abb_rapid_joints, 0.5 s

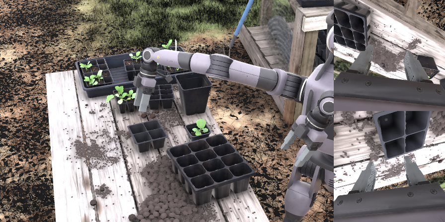R joints 123 40 96 56 78 81 124, 318 -757 142, 40 -5 -92, 60 77 22, 60. L joints 111 4 -79 80 -81 82 -130, 438 -89 251, 24 -35 -91, 53 83 -18, 66. Torso joints 367. Camera 1716 275 1289, -69 -45 -56, -53 85 -2
T_ROB_R: MoveAbsJ [122.5,40.3,96.4,56.3,77.8,80.8,123.6], vmax, fine, tool0;
T_ROB_R: g_MoveTo 60.2;
T_ROB_L: MoveAbsJ [111.2,4.3,-79.1,80.5,-80.8,82.3,-130.3], vmax, fine, tool0;
T_ROB_L: g_MoveTo 66.3;
Set_torso [366.8];

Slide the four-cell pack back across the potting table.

T_ROB_R: MoveAbsJ [126.5,37.9,91.9,57.6,76.4,84.2,124.2], vmax, fine, tool0;
T_ROB_R: g_MoveTo 66.2;
T_ROB_L: MoveAbsJ [111.2,4.4,-79.0,80.6,-80.8,82.3,-130.3], vmax, fine, tool0;
